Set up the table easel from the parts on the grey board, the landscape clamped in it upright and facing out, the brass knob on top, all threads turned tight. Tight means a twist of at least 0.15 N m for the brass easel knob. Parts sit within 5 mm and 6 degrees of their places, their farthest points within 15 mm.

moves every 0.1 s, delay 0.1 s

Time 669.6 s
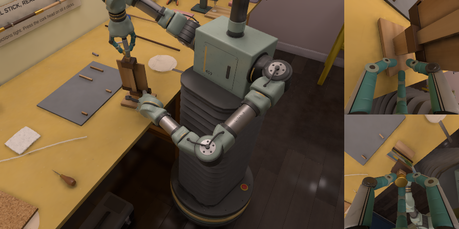C546 R451652484505599514598498480025t500479647i517510646m482511647e440611543 L465722484482558580487418556024t500520647i517489647m482490647e529692391

L502507502
L502508500
L502507500
Rm508493496 L502506500
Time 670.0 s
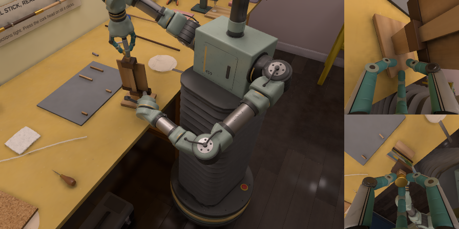C546 R451652484505599514598498480025t500479647i517510646m482511647e440611543 L465724485487557581491418556024t500520647i517490647m482490647e528692393

hold
hold
Lm500496501
Li500495501
Lm500494501
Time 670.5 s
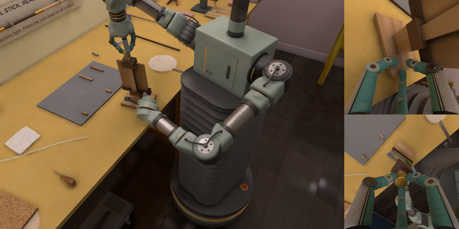C546 R451652484505599514598498480025t500479647i517510646m482511647e440611543 L465725484487557581491418556022t500520647i517493646m483493646e528693393

Li500494501
Rt500509497i490494495m511491495 Li500493502m500493502
Rt500516493i482489489m520486489
R501499500500502500500t500524488i473484482m528482481 Li500492502m500492502
R501499500501508501500i474484481m528482480
R501499500501516502500 Li500492501m500491501
R502498500501522503500i474485482 Li501491501
R502498500501524504500t500526485i470484478m530479477 Lm500491501
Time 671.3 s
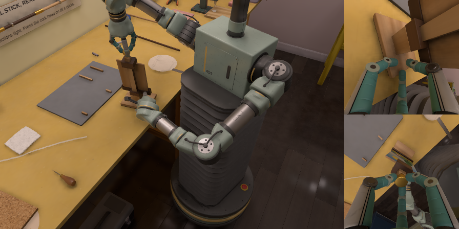C546 R451652484505599514596500471023t500480647i517508646m484511646e439611543 L465725484487557581491418556022t500520647i517492646m483492646e528693393

R502498501501519503500t500529483i466483474m531476474 Li501491502
Rt500532480i462483469m532474470 Lm500490502
Ri461484469m531473471 Li500491502
Ri460485469m530472471
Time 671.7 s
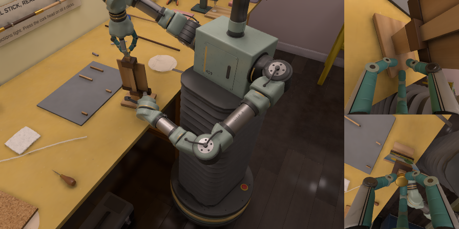C546 R451652484504599514589503454023t500480646i519506646m487513646e439612543 L465724485487557581491418556023t500520647i517491646m483491646e528693393

Rm530471471 Li501490502
Lm500490502
R501498500500502500500
R501498500500507501500i460486469m529470470
R501498500500513502500
R501498499500512502500 Lm500489501
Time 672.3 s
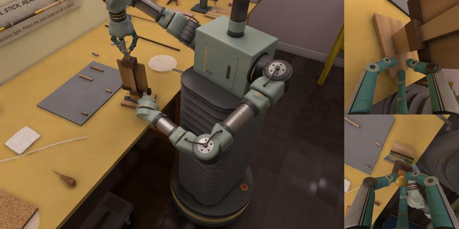C546 R451652484504599514588503452023t500480646i519506646m487513646e439612543 L465724485487557581491418556023t500520647i517491647m483491647e528693393

R501498500500509501500i459488469m528468470
R502498500 Li501490502
Rt501531480i458490469m526466470
hold
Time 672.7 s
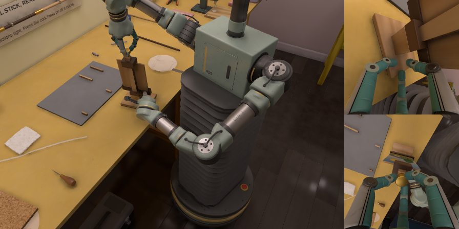C546 R451652484504599514583504444023t500480646i520505646m489514645e439612543 L465724485487557581491418556023t500520647i517490647m483490646e528693393

Rt501531480i457491469m526465470 Li501490502
hold
Rt501531481i457492469m525464470
Rt501531481
Rt501531481i456493469
Rt501531481m525463469 Lm500489502
Rt502531481m524462469
Rt502531481i456494469 Li501489502
Rt502531481m524462469
Rt502531480i455495468m524462468
Rt502531480m524461468
Rt501517492i473493485m518477484 Li501490501
Rt500500501i500499500m501500500
Rt500499500i501501500m499501500
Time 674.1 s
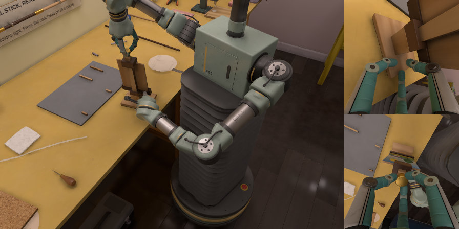C546 R451652484504599514583504444023t500480646i520505646m488513646e439613543 L465724485487557581492418556024t500520647i517490647m483490647e528693393

Rt500498499i501502500m497501500
Rt500497499i502503500m496500500
Rt500493500i505506500m490502500
Rt500490500i506508500m486503500 Lm499489502
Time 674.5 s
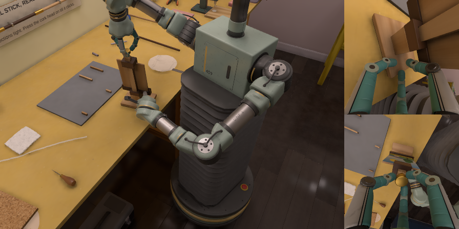C546 R451652484505599514582504443030t500476646i522507646m485516646e439612543 L465724485487557581492418556024t500520647i518490647m483490647e528693393

Rt500493500i505507500m489501500
hold
Ri501503500
hold
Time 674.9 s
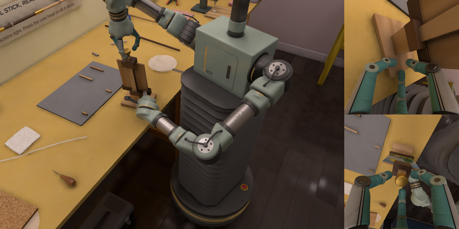C546 R451652484505599514582504443048t500468646i528515646m473517646e439613543 L465724485488557581492418556024t500520647i518490647m483490647e528693393

Rm500499500 Lm498489502
Li500490502
hold
hold
Lm498489501
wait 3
R501491498t500495500i504503500m496502500 L503499495t500504500i505488501m495487501
R500481497t500487500i512507500m488507500 L503491491t500513500i514483501m486483501
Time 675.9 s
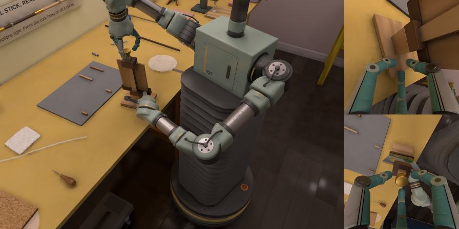C546 R451652484505599514582504443048t500468646i528516646m472516646e439613543 L465724485487557581492418556024t500520647i517490647m482490646e528693393

R499468498t500479500i518511500m482511500 L504480484t500520500i523478499m476477500
R496460502t500482500i516509500m484509500 L505469479t500525500i533475497m467475497
R490462517 L506458475t500525499i536476493m473487497
R483471534 L506451472t500518500i516497499m488501500
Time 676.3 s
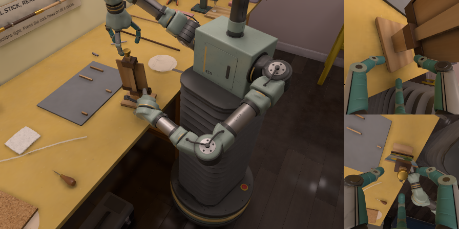C546 R449643484505599514582504443088t500447647i545526646m456526647e442607542 L466719480487557581491418556084t500543647i542467646m457466646e529690390

R477484550m498501500 L506451473t500509499i501507501m499507501
R474493557 L505455476t500502500i493511503
R474498556 L505463480m503504501
R477500550 L504470483
